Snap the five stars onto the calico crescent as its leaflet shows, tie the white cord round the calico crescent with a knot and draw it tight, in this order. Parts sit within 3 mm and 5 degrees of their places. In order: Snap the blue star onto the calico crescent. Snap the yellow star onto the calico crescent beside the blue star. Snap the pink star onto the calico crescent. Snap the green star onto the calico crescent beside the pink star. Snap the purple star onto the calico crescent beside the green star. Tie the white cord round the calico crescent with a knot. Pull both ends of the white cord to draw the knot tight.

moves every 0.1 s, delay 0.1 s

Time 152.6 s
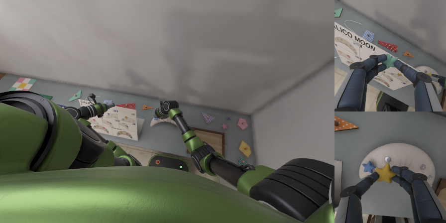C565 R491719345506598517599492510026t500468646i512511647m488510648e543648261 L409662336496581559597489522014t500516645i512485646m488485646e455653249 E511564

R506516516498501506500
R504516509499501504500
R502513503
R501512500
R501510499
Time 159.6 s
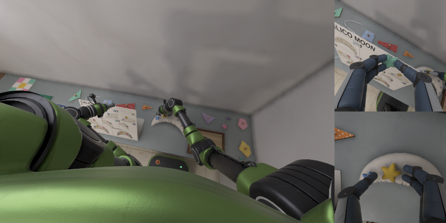C565 R494723351499599515600500508055t500463646i512536646m488534647e543646267 L409662336496581559597489522014t500516645i512485646m488485646e455653249 E511564

R521462495500504500500
R538473493499507500500
R553485491499510500500
R563494490499512500500
R567499489499513500500
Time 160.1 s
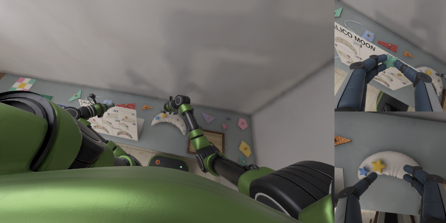C565 R507711349499599514600501500057t500462646i512537646m488536647e548649260 L409662336496581559597489522014t500516645i512485646m488485646e455653249 E511564

R569501488499513500500
R569501488500513500500
R569501488500513499500
R569501488499513499500
R569501488499514499500
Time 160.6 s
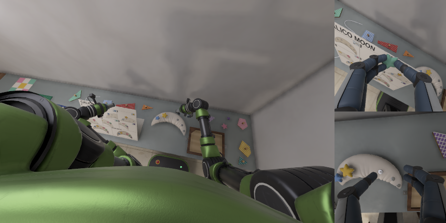C565 R534712345501599513598501482057t500462646i512537646m488536647e555652249 L408662336496581559597489522014t500516645i512485646m488485646e455653249 E511564

R569501488499514499500
R569501488499514499500
R569501488499513499500
R569503488499513500500
R568505489500513500500
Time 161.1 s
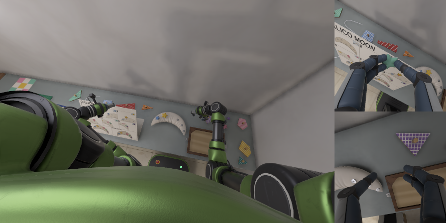C565 R562712341504599511593501464057t500462646i512537646m488536647e558653244 L408662336496581559597489522014t500516645i512485646m488485646e455653249 E511564

R567508489500513500500
R567512489499513499500
R566517489499513499500
R565521489499513499500
R564525489499513499500
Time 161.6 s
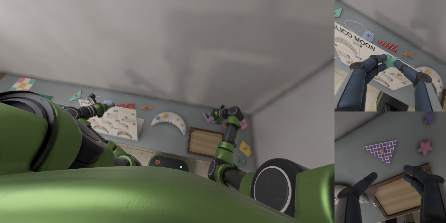C565 R590717337505599510585501447057t500462646i512537646m488536647e561652245 L408662336496581559597489522014t500516645i512485646m488485646e455653249 E511564

R563527489499512499500
R560528490499512499500
R556526490500511499500
R546521492500509499500
R534516493500507499500
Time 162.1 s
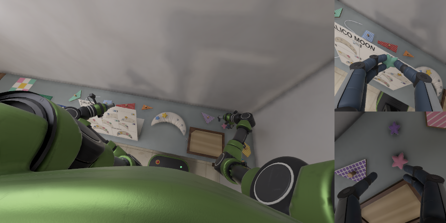C565 R614728333506599508575500434057t500462646i512537646m488536647e570650252 L408662336496581559597489522014t500516645i512485646m488485646e454653249 E511564

R520509496
hold
hold
hold
hold
hold
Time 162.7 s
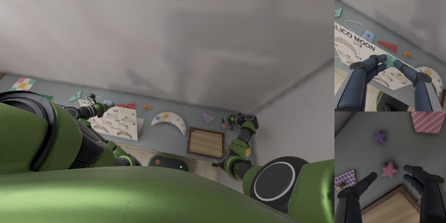C565 R621731331508599507571500430057t500462646i512537646m488536647e574649254 L408662336496581559597489522014t500516645i512485646m488485646e455653249 E511564

hold
R499499500
R498499500
hold
R499499499
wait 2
R500505499
R499511499
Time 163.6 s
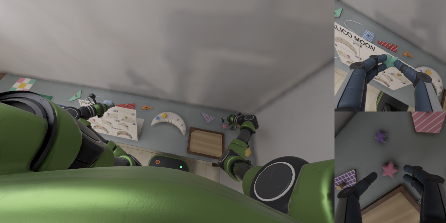C565 R621731332508599507572500430057t500462646i512537646m488536647e574649254 L408662336496581559597489522014t500516645i512485646m488485646e454653249 E511564

R499516499
R499518499
R500517499500501500500
R500515498
R500510498
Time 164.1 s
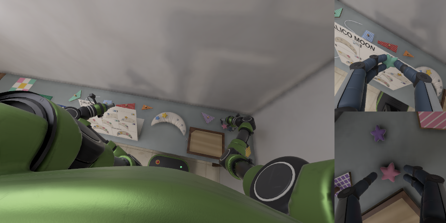C565 R621738332508599507571500430057t500462646i512537646m488536647e576648256 L408662336496581559597489522014t500516645i512485646m488485646e454653249 E511564

hold
hold
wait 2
Rt500505500i500495501m500495500
hold
Rt500505500i500495500m500495500
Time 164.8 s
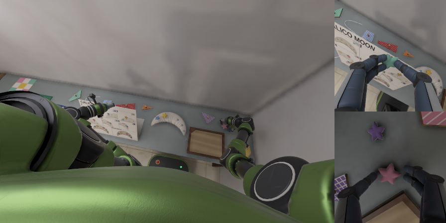C565 R621740331508599507571500430056t500463646i512536646m488536647e576648257 L408662336496581559597489522014t500516645i512485646m488485646e454653249 E511564

Rt500505500i500494500m500494500
Rt500505500i500494500m500494500
Rt500505500i500495500m500494500
Rt500505500i500494500m500494500
R499500499t500505500i500494500m500494500
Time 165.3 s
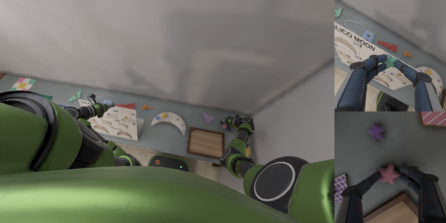C565 R621740331508599507571500430039t500471646i512527647m488527647e576648257 L408662336496581559597489522014t500516645i512485646m488485646e454653249 E511564

Rt500505500i500494500m500494500
Rt500502500i500494500m500494500
Rt500500499i500494500m500494500
Ri500493499m500493499
Ri500493499m500493499
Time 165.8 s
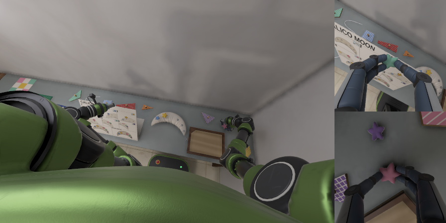C565 R621740331508599507571500430030t500474646i512521647m488521648e576648257 L408662336496581559597489522014t500516645i512485646m488485646e454653249 E511564

Rt500501500i500493499m500493499
Rt500501500i500493499m500493499
Rt500501500i500493499m500493499
Ri500493499m500493499
Rt500501499i500493499m500493499
Ri500493499m500493499
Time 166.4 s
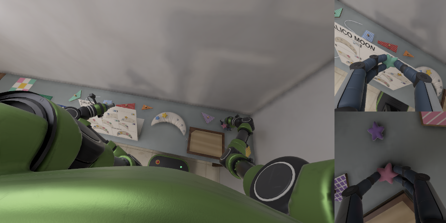C565 R621740331508599507571500430028t500470646i512515648m488515648e576648257 L408662336496581559597489522014t500516645i512485646m488485646e454653249 E511564

Rt500501500i500493499m500492499
Rt500501500i500492499m500492499
Rt500501500i500492499m500492499
Ri500494498m500494498
Rt500514497i500489495m500489495
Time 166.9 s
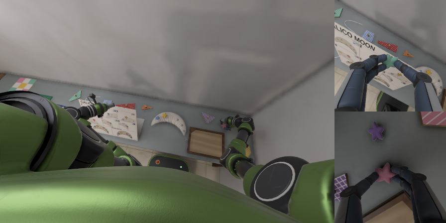C565 R621740331508599507571500430028t500466646i512511648m488511648e576648257 L408662336496581559597489522014t500516645i512485646m488485646e455653249 E511564

Rt500527491i500481490m500481490
Rt500536486i500475486m500475486
hold
Ri500477488
Rt500532488
hold
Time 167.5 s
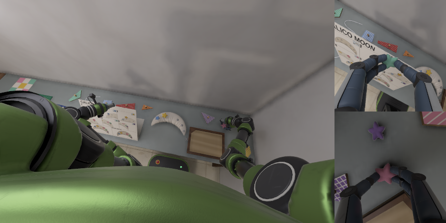C565 R621740331508599507571500430022t500469645i512508646m488509647e576648257 L408662336496581559597489522014t500516645i512485646m488485646e454653249 E511564

hold
R500490499
R500478499
R499463500
R495454499500499500500
R483452500500496500500
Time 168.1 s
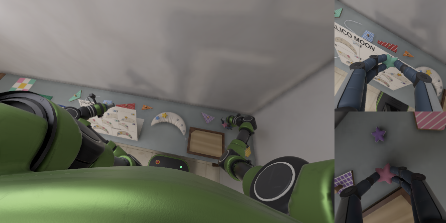C565 R621733331508599507571500430022t500469645i512507646m488509647e574649255 L408662336496581559597489522014t500516645i512485646m488485646e454653249 E511564

R468457499500493499500
R452469500500489498500
R440481500500487498500
R433490500500485498500
R430493500501484499500
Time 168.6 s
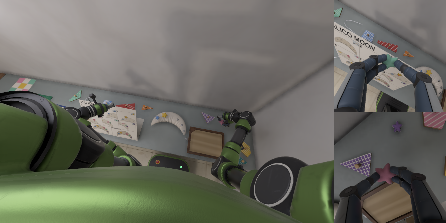C565 R605719332509599508579498439022t500469645i512507646m488509647e565652247 L408662336496581559597489522014t500516645i512485646m488485646e454653249 E511564

R430494500501484498500
R431494500501484499500
R431495500500485498500
R431495500500485499500
R431496500501484499500
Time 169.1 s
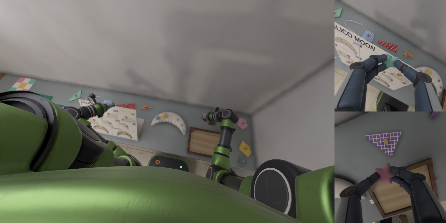C565 R577717332510599511590495458022t500469645i512507646m488509647e558653239 L408662336496581559597489522014t500516645i512485646m488485646e455653249 E511564

R431498499501484499500
R431499500501484499500
R431501500501485498500
R431502500501484498500
R431503500501485499500
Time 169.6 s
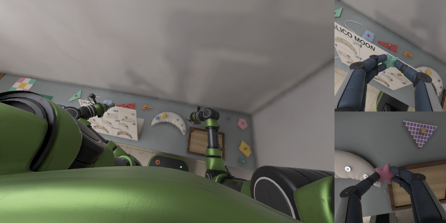C565 R549716333511598514597492478022t500469645i512507646m488509647e556653235 L408662336496581559597489522014t500516645i512485646m488485646e455653249 E511564

R433503500500485499500
R437504500500486499500
R449503500500488499500
R461502499500491500500
R478500499
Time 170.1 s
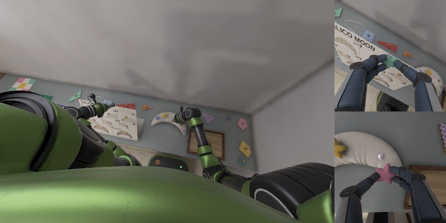C565 R524718333511598516599490498022t500469645i512507646m488509647e555653239 L408662336496581559597489522014t500516645i512485646m488485646e455653249 E511564

R489500499
hold
R500500499
hold
hold
hold
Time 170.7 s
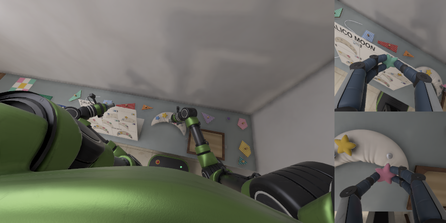C565 R519718333510598516600490501022t500469645i512507646m488509647e554653241 L408662336496581559597489522014t500516645i512485646m488485646e455653249 E511564

hold
R501499499
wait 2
R504504506500500502500
R507508514499500504500
R511512522498501505500
R511514524498501506500
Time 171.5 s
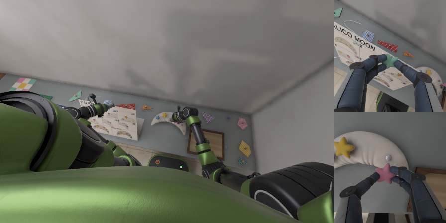C565 R521719336507598516600493501022t500469645i512507646m488509647e554653243 L408662336496581559597489522014t500516645i512485646m488485646e455653250 E511564

R510515520498501505500
R507515513499501504500
R504514506
R502514501
R500512500
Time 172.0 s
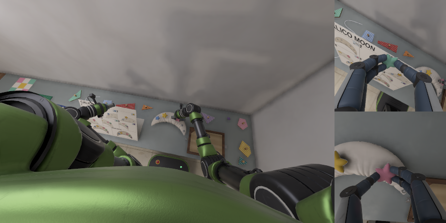C565 R524726342502599513600498499022t500469645i512507646m488509647e553652251 L408662336496581559597489522014t500516645i512485646m488485646e455653249 E511564

R500512499
R500512499
R500515498
R500515498
hold
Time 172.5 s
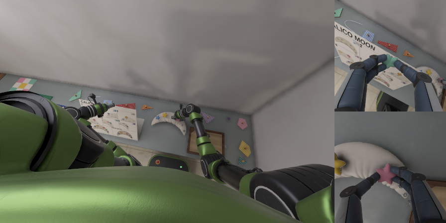C564 R524728344501599514600499499021t500471644i512508646m488510647e553651253 L408662337496581559597489522014t500516645i512485646m488485646e455653250 E511564

hold
hold
hold
hold
R500508496t500527490i500478489m500476488
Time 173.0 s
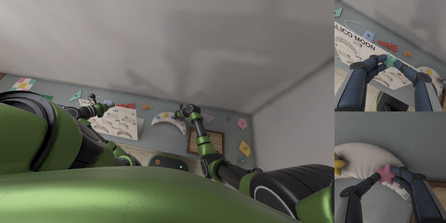C564 R524728344501599515600499499021t500471644i512509646m488510647e553651253 L408662337496581559597489522014t500516645i512485646m488485646e455653250 E511564

R500502496t500524492i500480490m500479489
R500497497t500522494i500482492m500481491
R500494498t500520495i500483493m500482492
R500493498t500519494i500485493m500483492
Rt500519495i500486494m500484493
